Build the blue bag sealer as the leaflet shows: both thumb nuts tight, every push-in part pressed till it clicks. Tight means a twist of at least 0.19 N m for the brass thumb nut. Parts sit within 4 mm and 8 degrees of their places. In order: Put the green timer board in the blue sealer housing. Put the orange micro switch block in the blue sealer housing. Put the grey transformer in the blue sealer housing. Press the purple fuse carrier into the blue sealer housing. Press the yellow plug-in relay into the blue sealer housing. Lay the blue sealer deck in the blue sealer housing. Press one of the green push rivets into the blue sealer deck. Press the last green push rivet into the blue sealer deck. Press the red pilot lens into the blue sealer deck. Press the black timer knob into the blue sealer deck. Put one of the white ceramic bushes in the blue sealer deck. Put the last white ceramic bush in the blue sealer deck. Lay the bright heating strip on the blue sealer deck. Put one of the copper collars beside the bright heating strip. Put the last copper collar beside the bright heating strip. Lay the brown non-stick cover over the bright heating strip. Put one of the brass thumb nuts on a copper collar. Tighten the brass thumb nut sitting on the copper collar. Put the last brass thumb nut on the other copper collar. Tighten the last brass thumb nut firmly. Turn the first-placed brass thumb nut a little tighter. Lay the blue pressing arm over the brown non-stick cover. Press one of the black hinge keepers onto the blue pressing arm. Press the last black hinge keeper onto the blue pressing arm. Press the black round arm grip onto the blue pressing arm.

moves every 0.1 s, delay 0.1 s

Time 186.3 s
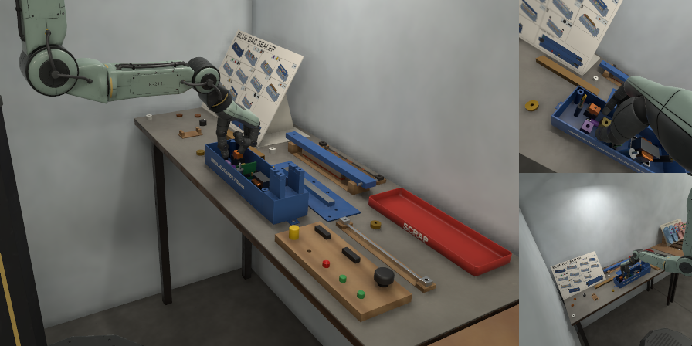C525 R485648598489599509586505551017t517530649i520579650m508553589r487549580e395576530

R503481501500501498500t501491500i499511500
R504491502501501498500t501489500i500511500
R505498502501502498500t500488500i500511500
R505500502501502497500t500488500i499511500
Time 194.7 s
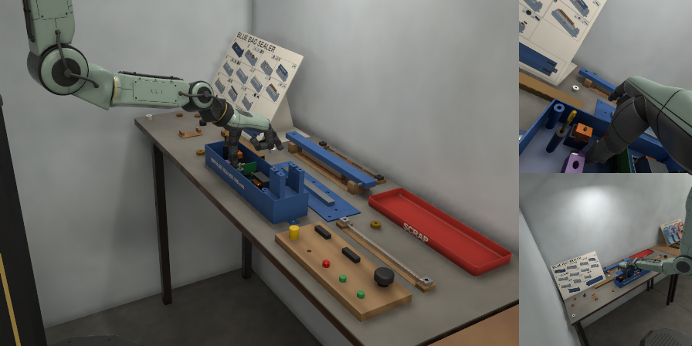C525 R501654604520597515591476534081t519489647i519625648m508552589r487549580e399576532

R505501503500500500500
R502503501t498502500
R501504500
R500504500
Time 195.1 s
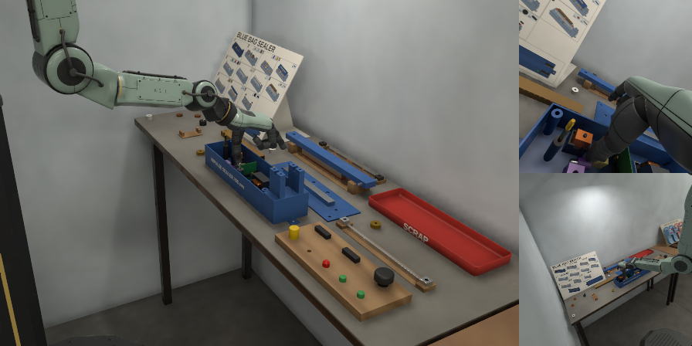C525 R503654605520597515591476534079t519491647i519625648m508552589r487549580e401576534

R499503499
R499503498
R498503498t499500500
R497503498
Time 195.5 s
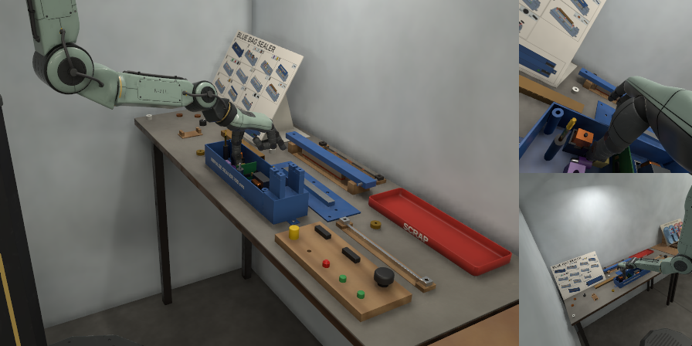C525 R503654605520597515591476534077t519492648i519625648m508552589r487549580e402576534

R497502497t499499500
R497502497
R497503497
R497503497t499497499
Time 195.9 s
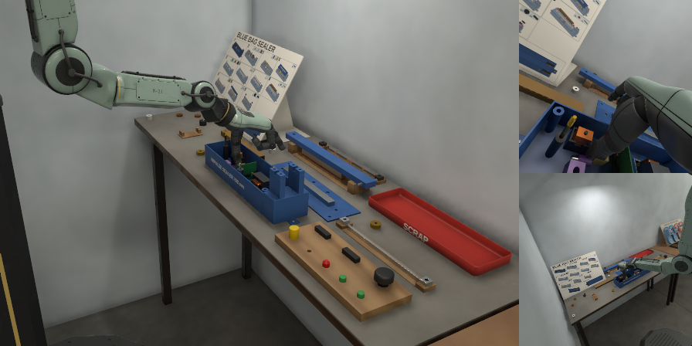C525 R502654605520597515591476534075t520495648i519625648m508552589r487549580e401576533

R497503497
R497503497
R497503497
R497502496t499496499
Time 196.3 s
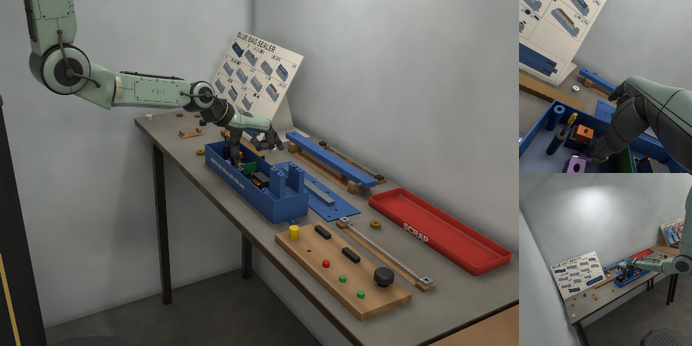C525 R501654604520597515591476534074t521496648i519625648m508552589r487549580e400576533

R496502496
hold
R498503498
R499503498
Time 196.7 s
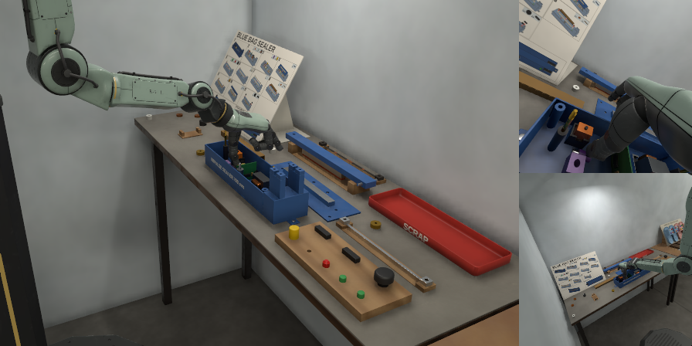C525 R500654603520597515591476534074t522496648i519625648m508552589r487549580e399576532

hold
Rt497496499
hold
hold
hold
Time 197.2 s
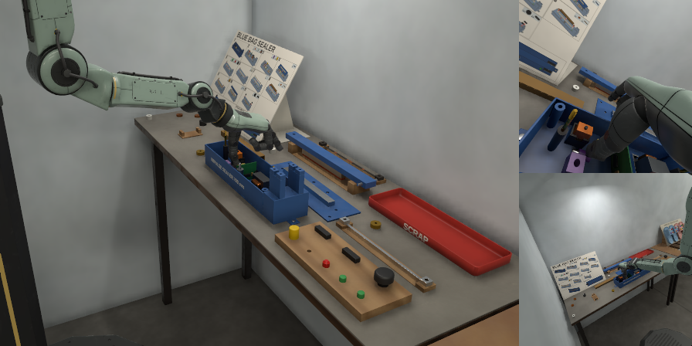C525 R500654603520597515591476534074t522496648i519625648m508552589r487549580e399576532

Rt496496500
hold
hold
Rt496497499
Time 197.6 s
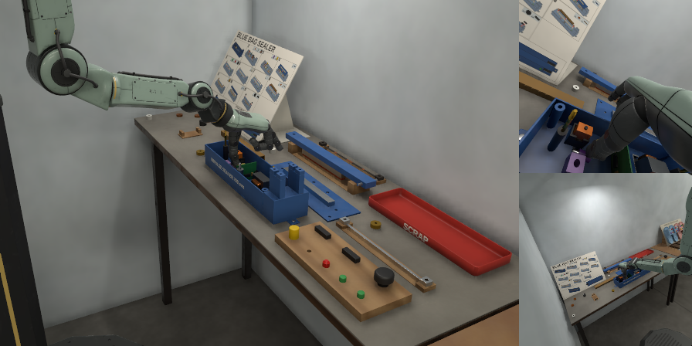C525 R500654603520597515591476534075t521495649i519625648m508552589r487549580e399576532

hold
R501501500t496500499
R502500501
R503499502
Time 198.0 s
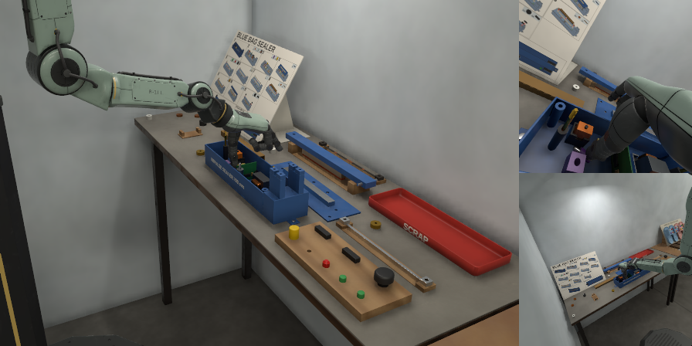C525 R500654603520597515591476534078t521492648i519625648m508552589r487549580e399576532

R504498503t497501500
R504495502
R502492501
R501490500
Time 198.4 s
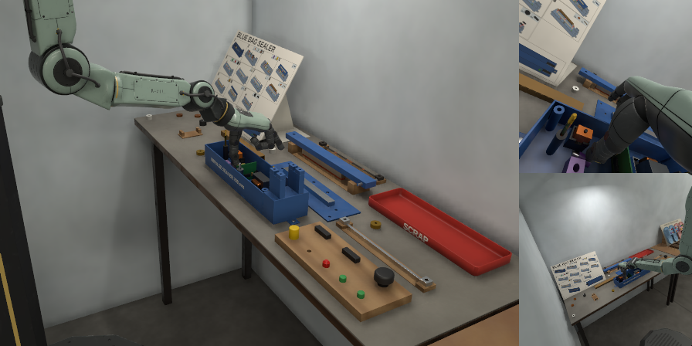C525 R501653604520597515591476534079t520491647i519625648m508552589r487549580e400576532

R500490500
R500493500t500497500
Rt502495500
hold
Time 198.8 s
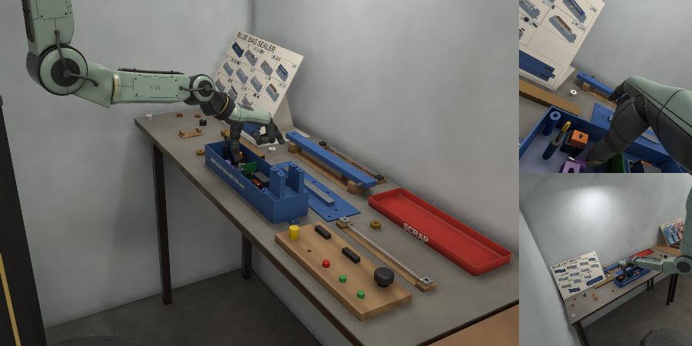C525 R502650604521597515591476534078t517492647i519625648m508552589r487549580e399576532

hold
hold
hold
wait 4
R500490500
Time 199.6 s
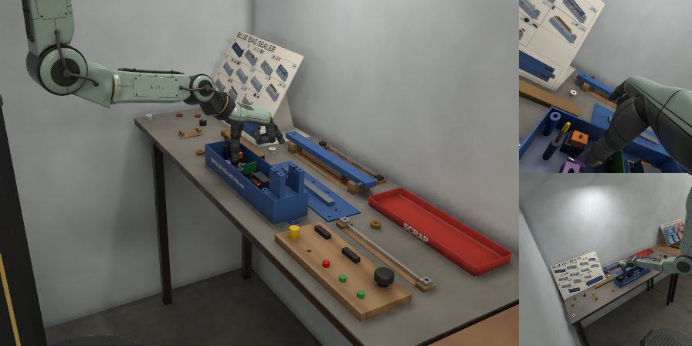C525 R502650604520597515591476534083t519487647i519625648m508552589r487549580e399576532

R500482500t500507501i500492502
R499482500t500510501i500488502
R498486499t500512501i500486501
R497493499499499502500t500511500i500488500
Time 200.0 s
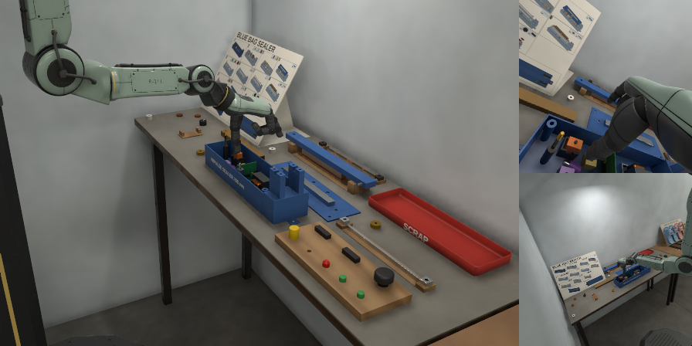C525 R501643604521597515591475534070t519495648i519616650m508552589r487549580e397576531

R497499499t500511500i500490500
R497501499499499502500t500511500i500490500
R496501498499499503500t500511500i500489500
R496501498499499503500t500512500i500489500
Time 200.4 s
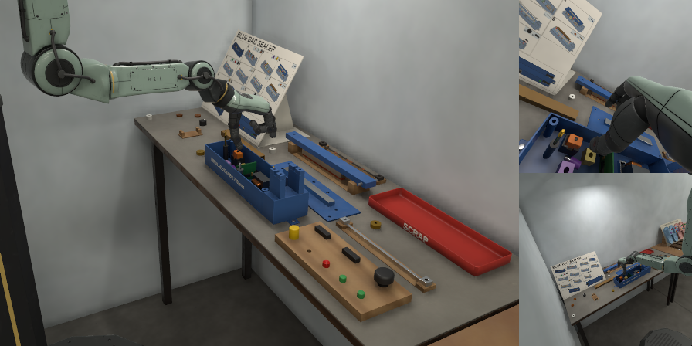C525 R500642604517598514591479536050t519508649i519602650m508552589r487549580e397576530

R495502498499499502500t500511500i500489500
R496501499499499502500t500511500i500489500
R496501499499499502500t500509500i500489500
R496501498499499502500t500509500i501489500
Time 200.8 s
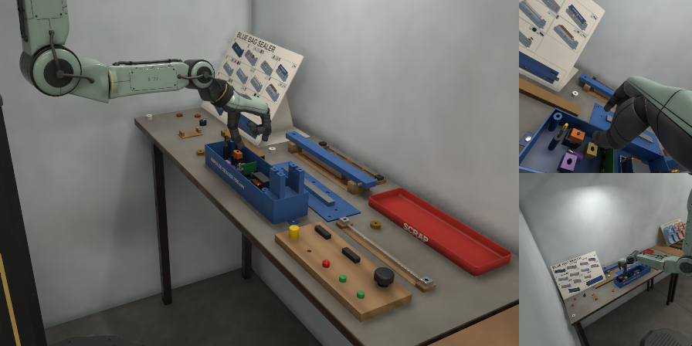C525 R498643603514598512591483538030t519522649i520589650m508552589r487549580e396576530

R496502498499499503500t500509500i501488500
R496501499499500503500t500509500i501490500
R496501499499500502500t500510500i500495500
R496502498499499502500t500499500
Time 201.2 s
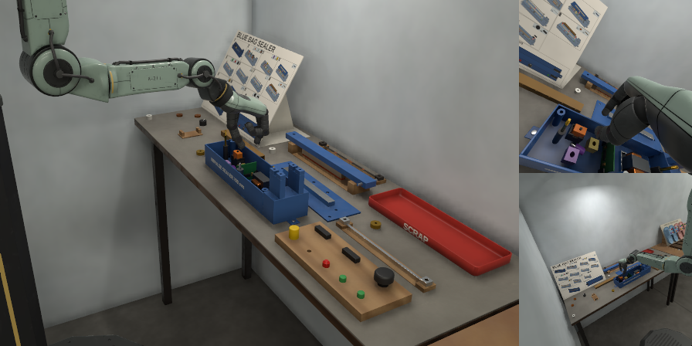C525 R496643602510599511591487538013t519532649i521576650m508552589r487549580e396576530

R495502498499499503500t501503499i501494499m500500499r500500498
R495501498499499503500t501500500i500499500m500500501r499500500
R496501498499499502500t500504500i500499500
R496502498499499502500t500503501m500500501r500500501
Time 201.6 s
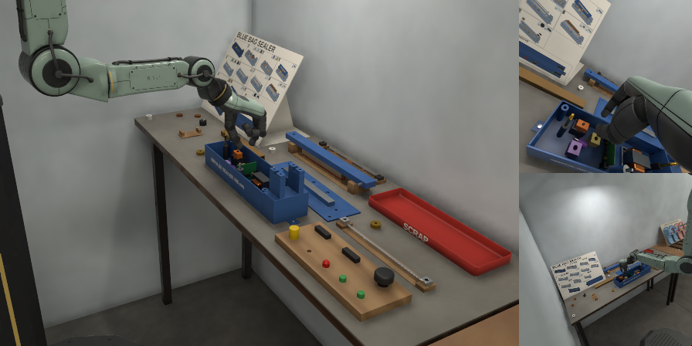C525 R494644601506599510591491540008t520535648i521572650m508552589r486548579e396576530

R496502499499499502500t500501500i500499500
R496501499499499503500t500505499i501494499m500500498r500500498
R496501498499499503500t500502500i500499500m501500500r500500499
R496501498499499502500i500502500m500500501r500499500
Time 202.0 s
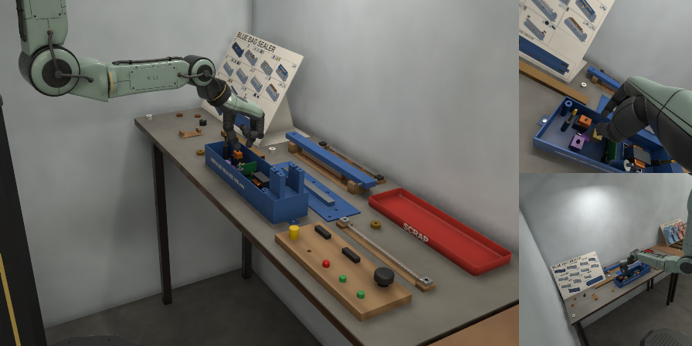C525 R492645600502600508591495542003t520539648i522570650m508552589r486549579e396576529

R496501499499499502500m500500501r500500501
R496502499499499503500
R496502498
R496501498499499502500
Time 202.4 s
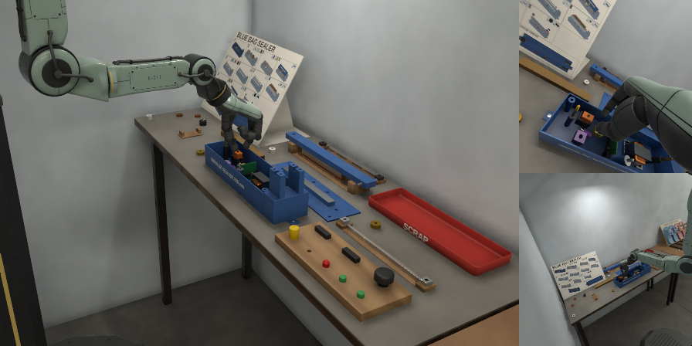C525 R490646600499600507590498543005t520539649i521573650m508552590r486548580e396576530

R495501498499499503500
R496502498499499503500
R496502498499499502500
R496502499499500502500
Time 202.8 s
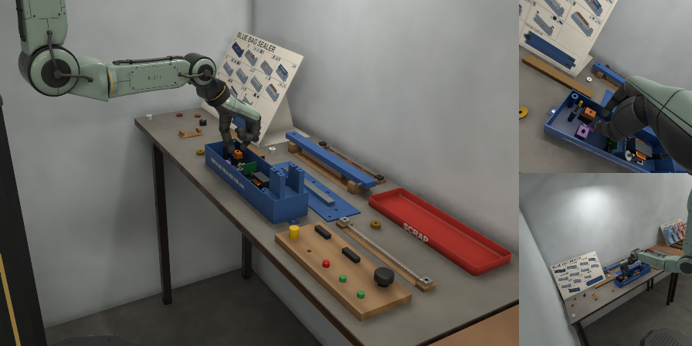C525 R488646599495600505590502544005t520539649i521573650m508552590r486548580e396576530

R496502499499500502500
R497504499499499502500
R498506499
R500507500
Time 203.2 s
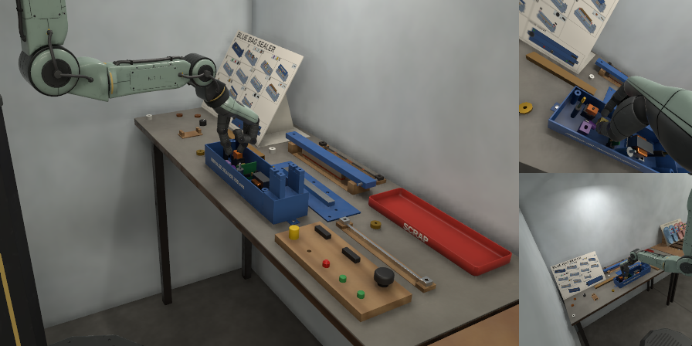C525 R486648598492600504589505545005t520539649i521573650m508552590r486548580e396576530

R500507500
R500508500
R500509500
R500508500
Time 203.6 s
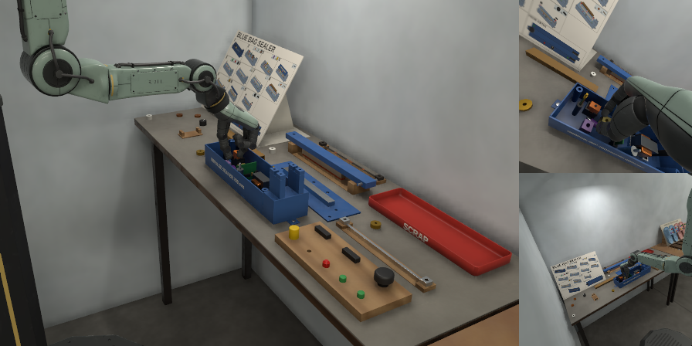C525 R486651598492600504589506545005t520539649i521573650m508552590r486548580e396576530

R500508500
hold
hold
R500500500
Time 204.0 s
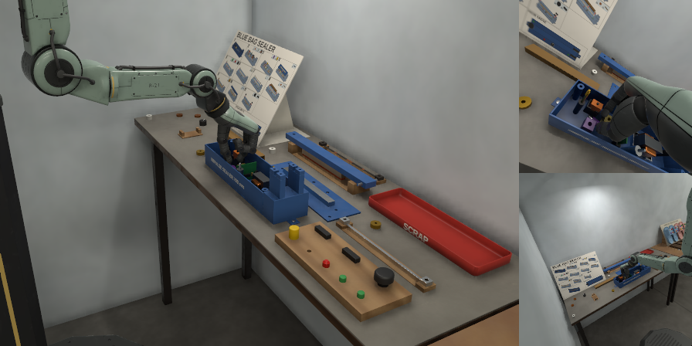C525 R486654598492600504589505545005t520539649i521573650m508552590r486548580e397576530

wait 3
R501502500
R501504500
R500504500
R500504500
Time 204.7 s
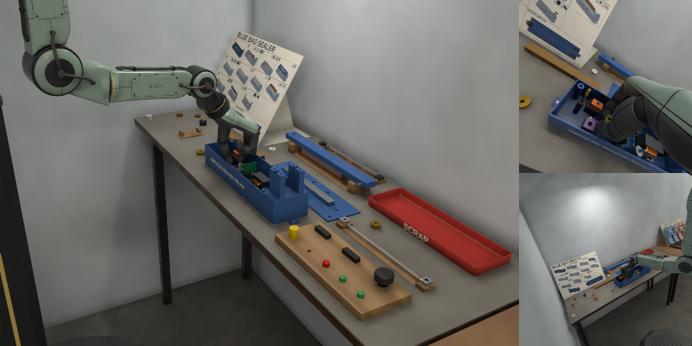C525 R486655598492600504589505545005t520539649i521573650m508552590r486548580e397576531

R500504500
R500505499
R500505499
R500505500
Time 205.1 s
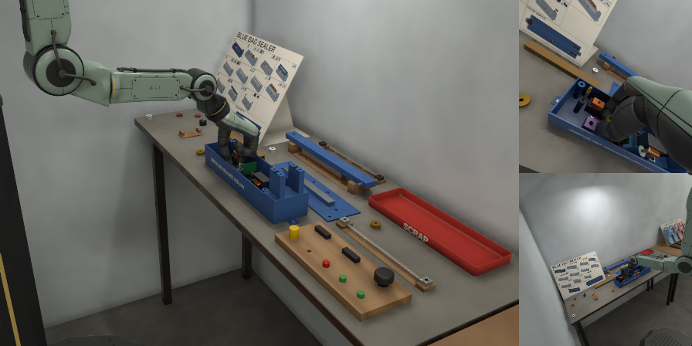C525 R486657598492600504589505545005t520539649i522573650m508552590r486548580e397576531

R500505500i499500501
R500506500i499501501
Rm500501501
R501503500
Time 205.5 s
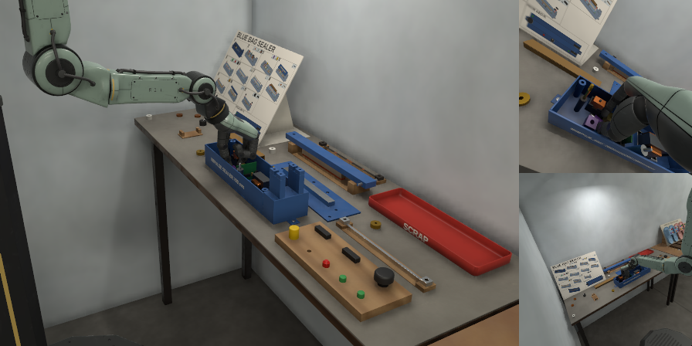C525 R486658598493600504589505545004t520539649i521573650m508551589r486548580e397576531

Rm500502501
Rm500502502
Rt500499500
hold
Rm499502502
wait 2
R501503500t500498500i499501499m500503503
R501504500
